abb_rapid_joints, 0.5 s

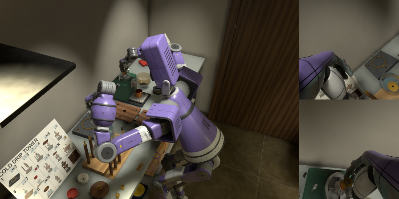R joints 137 64 -101 104 62 -80 73, 573 -343 228, 0 0 -100, 85 -53 0, 14, tips 9 34 123, 24 64 125, 6 62 124, -10 42 56. L joints 108 59 -24 125 85 -115 44, 419 250 384, 0 0 -100, -99 15 0, 43, tips 15 -18 124, 24 -75 126, 6 -76 125, -10 -40 66. Torso joints 366. Base. Camera -245 1096 1313, 30 -71 -64, -92 -40 1
T_ROB_R: MoveAbsJ [137.1,64.2,-100.5,103.9,62.5,-80.3,73.3], vmax, fine, tool0;
T_ROB_R: g_MoveTo 13.9;
T_ROB_R: Set_thumb [8.9,34.1,123.0];
T_ROB_R: Set_index [24.4,63.5,125.2];
T_ROB_R: Set_middle [5.9,62.4,124.4];
T_ROB_R: Set_ring [-9.9,42.1,56.3];
T_ROB_L: MoveAbsJ [108.5,59.2,-24.2,124.6,84.9,-115.3,44.2], vmax, fine, tool0;
T_ROB_L: g_MoveTo 42.7;
T_ROB_L: Set_thumb [14.6,-17.7,124.0];
T_ROB_L: Set_index [23.6,-75.1,125.6];
T_ROB_L: Set_middle [6.1,-75.6,125.1];
T_ROB_L: Set_ring [-9.9,-40.2,66.2];
Set_torso [365.6];
Set_base [0.0,0.0,0.0];

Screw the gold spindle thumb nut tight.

T_ROB_R: MoveAbsJ [137.3,60.2,-101.3,102.2,61.8,-87.9,85.0], vmax, fine, tool0;
T_ROB_R: g_MoveTo 0.4;
T_ROB_R: Set_thumb [24.5,59.1,113.1];
T_ROB_R: Set_index [21.6,47.3,119.4];
T_ROB_R: Set_middle [5.2,52.7,120.0];
T_ROB_R: Set_ring [-9.9,43.6,55.9];
T_ROB_L: MoveAbsJ [108.1,59.4,-24.1,124.7,84.8,-115.1,44.1], vmax, fine, tool0;
T_ROB_L: g_MoveTo 42.1;
T_ROB_L: Set_thumb [14.7,-18.6,124.0];
T_ROB_L: Set_index [23.6,-74.5,125.6];
T_ROB_L: Set_ring [-9.9,-40.2,66.3];
Set_torso [366.5];
Set_base [0.0,0.2,0.0];
